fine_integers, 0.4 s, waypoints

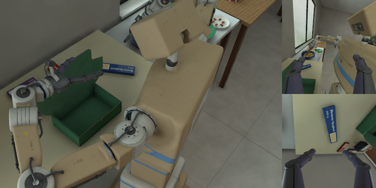R 404 -466 202, 48 31 -82, -14 95 28, 73, tips 0 -45 146, 0 45 147. L 284 120 529, -29 -95 -7, -93 27 23, 126, tips 0 75 146, 0 -74 147. Base. Camera -191 775 1310, 24 -62 -75, -89 -44 7
40434,-46641,20212,-926,25903,4179,7341,0,-4529,14649,0,4472,14683,28395,11983,52936,11662,-12389,7871,12610,0,7457,14601,0,-7409,14653,0,0,0

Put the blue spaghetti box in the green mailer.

44402,-38961,7044,-4988,27345,942,7374,0,-4548,14649,0,4505,14684,28358,12088,52926,11640,-12390,7884,12610,0,7457,14601,0,-7409,14652,-2,-1,-1
